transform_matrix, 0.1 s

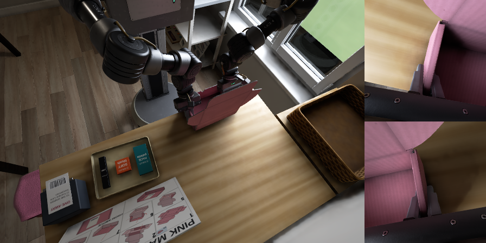R 500 1 24, 45 1 -89, 3 -100 0, 9. L 485 226 28, 40 2 -92, 4 -100 0, 9. Base. Camera 796 -209 720, -38 22 -90, 42 91 4
right matrix: 0.894 0.033 0.447 0.500 0.030 -0.999 0.013 0.001 0.447 0.002 -0.894 0.024; gripper: 0.009
left matrix: 0.916 0.037 0.399 0.485 0.034 -0.999 0.016 0.226 0.399 -0.001 -0.917 0.028; gripper: 0.009
base: 0.000 0.000 0.000

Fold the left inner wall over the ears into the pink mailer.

right matrix: 0.888 0.046 0.457 0.500 0.044 -0.999 0.016 0.000 0.457 0.006 -0.889 0.016; gripper: 0.000
left matrix: 0.916 0.052 0.397 0.488 0.048 -0.999 0.019 0.226 0.398 0.001 -0.917 0.028; gripper: 0.005
